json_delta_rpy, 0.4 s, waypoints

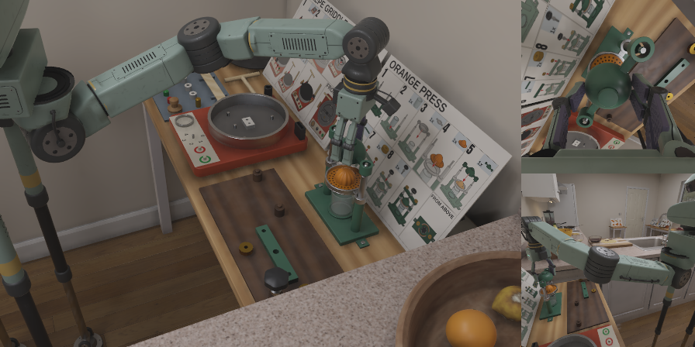R 841 -73 203, 0 0 -100, -63 -78 0, 68. Base. Camera 529 -994 947, 10 75 -65, 99 -12 1

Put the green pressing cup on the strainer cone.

{"arm": {"position": {"x": -0.9, "y": -0.3, "z": -9.8}, "grip": 0.49}, "base": {"forward": 0.1, "left": 0.0, "turn_left": 0.0}}
